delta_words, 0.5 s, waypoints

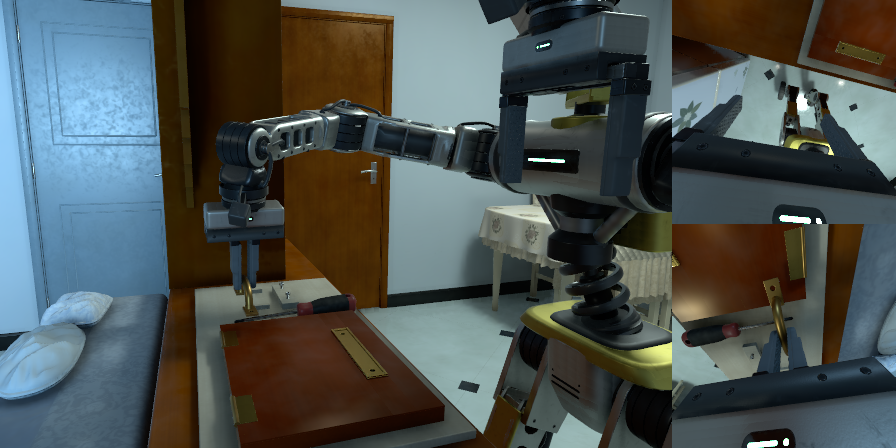R -141 210 689, -5 99 14, -94 0 -34, 11. L 194 28 408, 0 100 0, -30 0 95, 110. Base. Camera 298, 0 17 98, 100 0 0

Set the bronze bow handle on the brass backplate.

R right 116 down 3 near 108 cw 2 close 11 L right 0 B500500500
